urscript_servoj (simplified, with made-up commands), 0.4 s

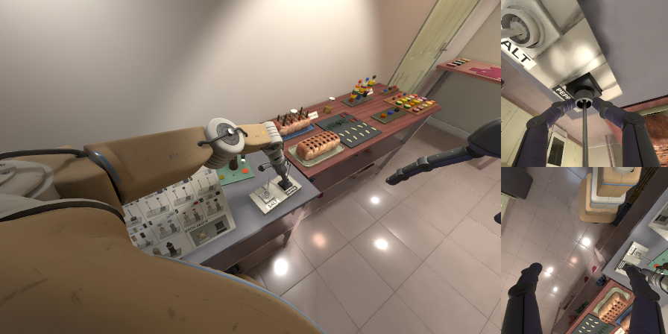R joints 136 15 -109 92 -84 43 72, 375 -167 438, 0 0 -100, 0 100 0, 126, tips 0 -74 146, 0 74 147. L joints 74 -2 -126 23 -36 29 -6, 568 135 70, 22 -30 -93, 80 60 0, 22, tips 0 19 145, 0 -20 145. Torso joints 670. Base. Head 30 48. Camera 85 40 678, 58 33 -75, 50 -87 0
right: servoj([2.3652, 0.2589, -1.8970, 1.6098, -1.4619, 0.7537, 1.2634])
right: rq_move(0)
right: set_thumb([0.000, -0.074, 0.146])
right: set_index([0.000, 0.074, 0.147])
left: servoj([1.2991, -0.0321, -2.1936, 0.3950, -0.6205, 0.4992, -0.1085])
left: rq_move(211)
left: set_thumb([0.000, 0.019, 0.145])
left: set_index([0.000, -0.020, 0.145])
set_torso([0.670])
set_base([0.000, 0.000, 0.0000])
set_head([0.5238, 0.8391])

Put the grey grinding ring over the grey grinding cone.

left: servoj([1.2716, -0.0698, -2.3152, 0.3036, -0.5413, 0.6173, -0.0790])
left: rq_move(241)
left: set_thumb([0.000, -0.005, 0.134])
left: set_index([0.000, 0.016, 0.127])
set_base([0.000, 0.000, 0.0001])
